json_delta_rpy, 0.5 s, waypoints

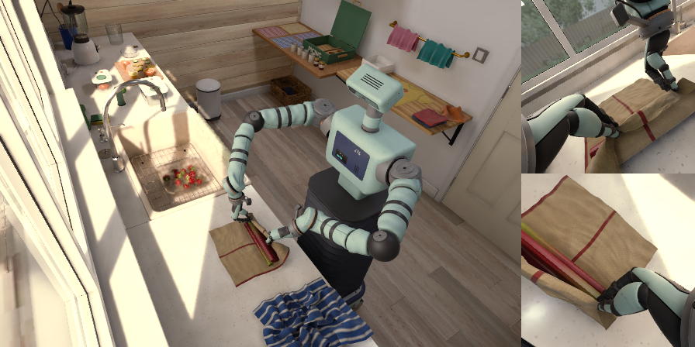R 474 -96 955, -68 21 -70, 70 -7 -71, 0, tips 12 35 105, 19 42 105, 4 44 105. L 462 53 978, 11 -34 -93, -99 9 -14, 0, tips 12 -34 106, 18 -44 106, 4 -42 106. Base. Camera 966 700 2063, -41 -62 -67, -86 51 6

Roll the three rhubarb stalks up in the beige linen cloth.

{"right": {"position": {"x": 0.4, "y": -0.7, "z": -0.5}, "thumb": {"thumb_x": 3.3, "thumb_y": 22.4, "thumb_z": -10.3}, "index": {"index_x": -2.5, "index_y": -12.9, "index_z": -6.0}, "middle": {"middle_x": 0.1, "middle_y": -6.3, "middle_z": -3.1}}, "left": {"position": {"x": 15.4, "y": 2.2, "z": -0.6}, "rotation": {"roll": 0.6, "pitch": 13.5, "yaw": -0.1}, "thumb": {"thumb_x": 3.2, "thumb_y": -28.4, "thumb_z": -11.8}, "index": {"index_x": -1.6, "index_y": 16.6, "index_z": -6.9}, "middle": {"middle_x": 0.1, "middle_y": 7.1, "middle_z": -3.7}}, "base": {"forward": 0.0, "left": -0.1, "turn_left": 0.0}}
